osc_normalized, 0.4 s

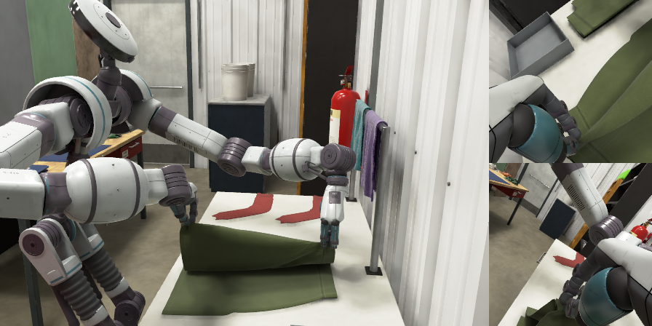R 404 -210 1006, 0 35 -94, 1 94 35, 0, tips 21 57 150, 32 65 153, 5 69 153. L 821 -127 932, -1 22 -98, 0 98 22, 0, tips 22 -56 151, 32 -70 155, 6 -67 153. Base. Camera 729 -1372 1502, -13 96 -26, 99 13 0

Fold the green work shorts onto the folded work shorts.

[0.008, -0.258, -0.150, 0.050, -0.001, 0.002, 1.00, 0.000, 0.000, 0.000, 0.000, 0.000, 0.000, 0.000, 0.000, 0.000, 0.007, -0.146, -0.089, 0.048, 0.002, 0.001, 1.00, 0.000, 0.000, 0.000, 0.000, 0.000, 0.000, 0.000, 0.000, 0.000, 0.000, 0.000, 0.000]
